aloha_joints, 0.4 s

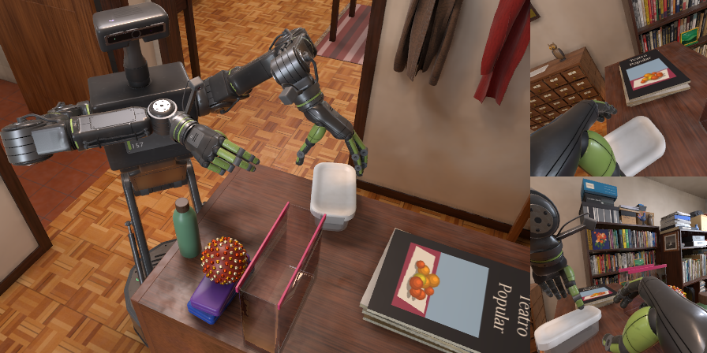R joints 119 12 -90 100 -141 55 -52, 504 175 1307, 38 75 -54, 87 -9 49, 50, tips 15 15 125, 24 80 125, 6 79 126, -10 40 66, -22 39 60. L joints -38 143 61 71 90 -89 85, 577 331 1304, 23 -15 -96, -56 -83 0, 96, tips 15 17 120, 21 -111 121, 3 -111 123, -13 -112 119, -28 -109 99. Torso joints 427. Camera 1224 -35 1955, -69 24 -68, 33 94 -1
[-0.665, 2.488, 1.060, 1.240, 1.569, -1.548, 1.477, 1.00, 0.015, 0.017, 0.120, 0.021, -0.111, 0.121, 0.003, -0.111, 0.123, -0.013, -0.112, 0.119, -0.028, -0.109, 0.099, 2.082, 0.212, -1.576, 1.751, -2.460, 0.963, -0.910, 0.52, 0.015, 0.015, 0.125, 0.024, 0.080, 0.125, 0.006, 0.079, 0.126, -0.010, 0.040, 0.066, -0.022, 0.039, 0.060, 0.427]

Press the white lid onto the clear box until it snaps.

[-0.615, 2.477, 1.090, 1.237, 1.612, -1.569, 1.365, 1.00, 0.015, 0.017, 0.120, 0.021, -0.111, 0.121, 0.004, -0.112, 0.123, -0.013, -0.112, 0.119, -0.028, -0.110, 0.099, 2.081, 0.212, -1.577, 1.748, -2.460, 0.960, -0.912, 0.52, 0.015, 0.015, 0.125, 0.024, 0.080, 0.125, 0.006, 0.079, 0.125, -0.010, 0.040, 0.066, -0.021, 0.039, 0.060, 0.427]
